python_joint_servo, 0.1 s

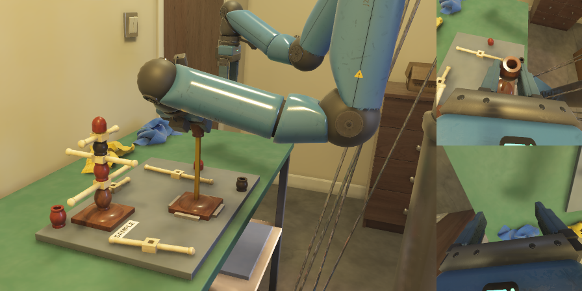R joints 28 22 92 0 -114 -28, 498 -441 230, 0 0 -100, 0 100 0, 94. L joints 6 -5 108 58 -102 97, 400 64 225, 0 -83 -56, -100 0 0, 35. Torso joints 818. Base. Camera 66 898 480, 31 -90 -32, -94 -34 4
right.servo_j([0.494, 0.380, 1.606, 0.000, -1.986, -0.494])
right.gripper.move(0.094)
left.servo_j([0.105, -0.090, 1.876, 1.004, -1.778, 1.697])
left.gripper.move(0.035)
torso.move(0.818)
base.move(0.000, 0.000, 0.000)

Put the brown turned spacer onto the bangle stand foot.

left.servo_j([0.105, -0.098, 1.761, 0.984, -1.710, 1.593])
left.gripper.move(0.000)
